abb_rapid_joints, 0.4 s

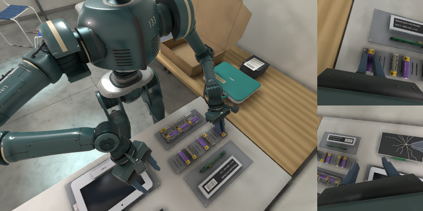R joints 86 62 -100 128 -127 57 53, 455 -180 180, 52 23 -82, 42 -91 1, 66. L joints 6 40 -30 118 -164 74 42, 438 234 30, 54 0 -84, 0 -100 0, 17. Torso joints 442. Base. Camera 564 -229 722, -48 35 -80, 58 82 1
T_ROB_R: MoveAbsJ [86.2,61.8,-100.0,128.0,-127.5,56.9,52.7], vmax, fine, tool0;
T_ROB_R: g_MoveTo 66.3;
T_ROB_L: MoveAbsJ [5.8,39.7,-30.4,118.0,-164.1,74.0,41.7], vmax, fine, tool0;
T_ROB_L: g_MoveTo 16.6;
Set_torso [442.4];
Set_base [0.0,0.0,0.0];

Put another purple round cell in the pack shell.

T_ROB_L: MoveAbsJ [6.8,44.0,-29.7,121.1,-157.0,72.9,35.9], vmax, fine, tool0;
T_ROB_L: g_MoveTo 0.0;
Set_base [-0.2,-0.1,0.0];
